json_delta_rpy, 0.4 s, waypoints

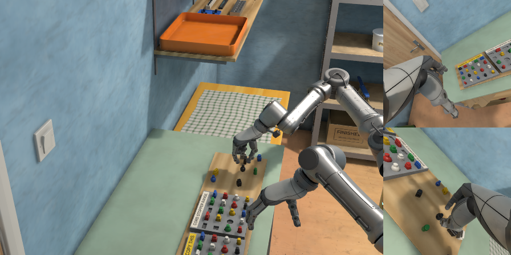R 577 -367 59, 0 -1 -100, 100 8 0, 14, tips 15 30 134, 16 73 135, 7 47 80, -11 44 71. L 549 245 279, 0 0 -100, -100 0 0, 104, tips 9 10 133, 25 -112 135, 6 -113 135, -11 -113 131. Base. Camera 751 1284 1164, 2 -86 -50, -100 -2 1

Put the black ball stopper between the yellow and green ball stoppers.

{"right": {"position": {"x": 0.2, "y": 3.3, "z": -19.4}, "grip": 0.07, "thumb": {"thumb_x": 1.0, "thumb_y": 4.0, "thumb_z": 0.0}, "index": {"index_x": 0.1, "index_y": -4.3, "index_z": 0.1}, "middle": {"middle_x": -0.1, "middle_y": 0.2, "middle_z": 0.2}, "ring": {"ring_x": 0.0, "ring_y": 0.1, "ring_z": -0.4}}, "left": {"position": {"x": 0.0, "y": 0.8, "z": -0.1}, "rotation": {"roll": 0.0, "pitch": -0.1, "yaw": 0.0}}, "base": {"forward": 0.2, "left": 0.2, "turn_left": 0.0}}
